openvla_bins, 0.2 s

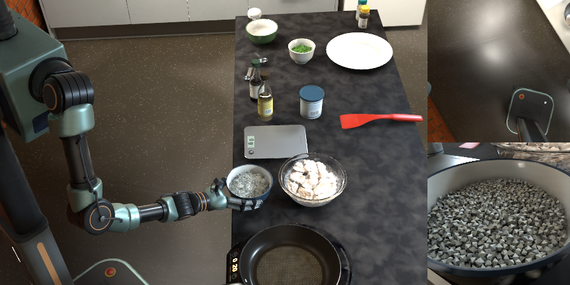R 101 153 1809, 86 -18 47, 48 57 -66, 126, tips 0 -76 144, 12 74 146, -12 66 146. L -544 -504 1821, 26 39 88, 81 41 -42, 126, tips 0 75 145, 12 -74 147, -12 -74 147. Camera 1396, -8 -73 -68

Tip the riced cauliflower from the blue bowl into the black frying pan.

128 128 128 128 128 128 221 128 147 132 128 114 130 128 115 129 128 128 128 128 128 128 255 128 128 128 128 128 128 128 128 128
